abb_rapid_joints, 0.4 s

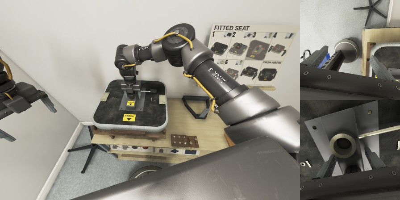R joints 102 -4 -118 68 -67 22 2, 589 -28 257, 0 0 -100, -32 -95 0, 75. L joints 146 37 -129 130 -71 37 -135, 378 314 452, -11 12 -99, 81 -56 -16, 110. Torso joints 813. Base. Head -15 50. Camera 125 -20 754, 62 -17 -77, -26 -97 0
T_ROB_R: MoveAbsJ [101.9,-3.9,-118.3,68.1,-66.8,21.6,2.3], vmax, fine, tool0;
T_ROB_R: g_MoveTo 74.9;
T_ROB_L: MoveAbsJ [146.1,37.1,-129.5,130.0,-71.5,37.5,-134.8], vmax, fine, tool0;
T_ROB_L: g_MoveTo 110.0;
Set_torso [812.5];
Set_base [0.0,0.0,0.0];
Set_head [-15.0,50.0];

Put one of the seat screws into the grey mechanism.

T_ROB_R: MoveAbsJ [102.9,-3.9,-118.0,68.1,-67.5,22.5,2.1], vmax, fine, tool0;
Set_base [0.1,0.0,0.0];
